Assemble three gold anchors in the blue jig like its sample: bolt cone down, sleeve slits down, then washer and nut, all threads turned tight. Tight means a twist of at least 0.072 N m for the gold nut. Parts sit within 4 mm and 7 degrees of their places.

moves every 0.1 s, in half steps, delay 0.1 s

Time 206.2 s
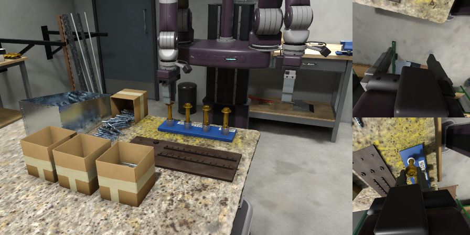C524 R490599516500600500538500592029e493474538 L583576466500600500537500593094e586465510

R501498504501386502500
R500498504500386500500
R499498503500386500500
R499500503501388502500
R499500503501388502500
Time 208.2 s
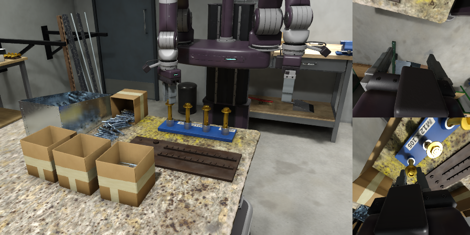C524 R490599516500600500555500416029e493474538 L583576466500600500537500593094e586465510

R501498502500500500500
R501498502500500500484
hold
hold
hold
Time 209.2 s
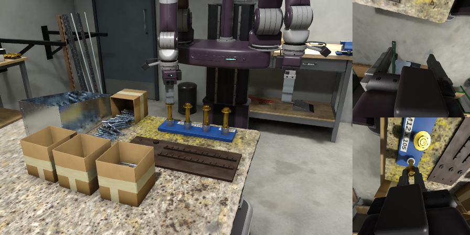C524 R490599516500600500500500400018e493474538 L583576466500600500537500593094e586465510

R499498503500614500500
R501498502500614500500
R501498502499612498500
R501498502499614498500
R501498502499614498500
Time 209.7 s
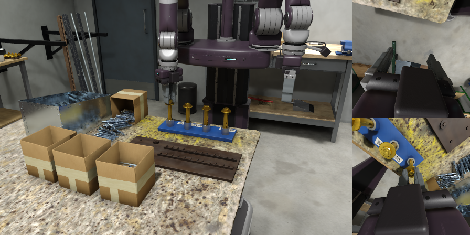C524 R490599516500600500412500453018e493474538 L583576466500600500537500593094e586465510

R501498502499614498500
R501498502499614498500
R501498502499612498500
R501498502499614498500
R501498502499614498500
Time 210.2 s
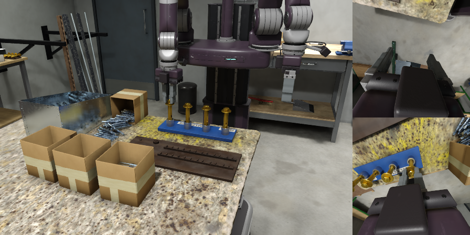C524 R490599516500600500418499557018e493474538 L583576466500600500537500593094e586465510

R501498502497614499500
R501498502497612499500
R501498502497612499500
R501498502499612498500
R501498502499614498500
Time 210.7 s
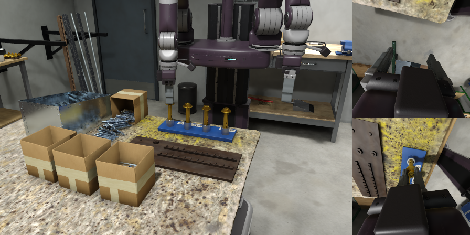C524 R490599516500600500513500599018e493474538 L583576466500600500537500593094e586465510

R501498502499614498500
R501498502498612501500
R501498502498614501500
R499498503499614498500
R498498501499588498511
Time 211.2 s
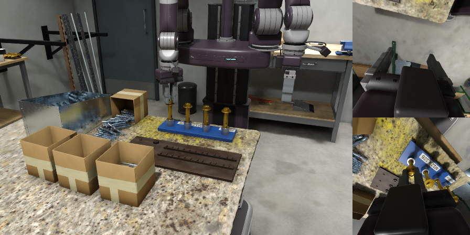C524 R490599516500600500594500534018e493474538 L583576466500600500537500593094e586465510

R499498503500540500500
R501498502
hold
R499500503498474501500
R499500503498428501500
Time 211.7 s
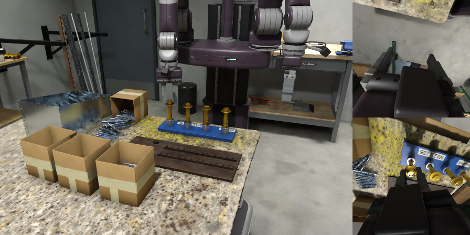C524 R490599516500600500600500509029e493474538 L583576466500600500537500593094e586465510

R499498503501396502500
R501498502501386502500
R501498502500386500500
R499498503500386500500
R499498503500386500500
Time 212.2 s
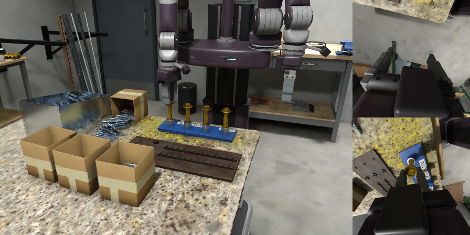C524 R490599516500600500548500588029e493474538 L583576466500600500537500593094e586465510

R499500503501386502500
R499500503501386502500
R501498502500386500500
R501498502500388500500
R499498503501386502500
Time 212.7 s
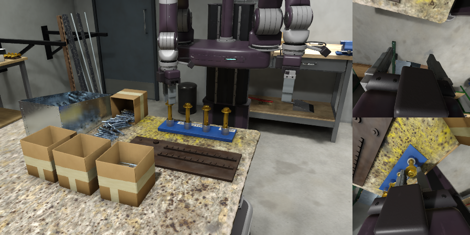C524 R490599516500600500444500583029e493474538 L583576466500600500537500593094e586465510

R500498504501388502500
R501498502500386500500
R501500502500386500500
R499500503501386502500
R499498503501386502500
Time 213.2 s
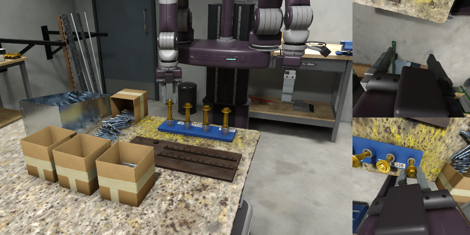C524 R490599516500600500401500488029e493474537 L583576466500600500537500593094e586465510

R499498503500388500500
R499500503500386500500
R501500502498386501500
R501498502499386503500
R500498504501388502500
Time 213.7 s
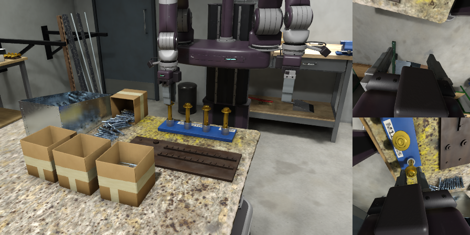C524 R490600516500600500465500406029e493474537 L583576466500600500537500593094e586465510

R499498503500388500500
R499498503500386500500
R499498503499412503484
R501498502498458501500
hold
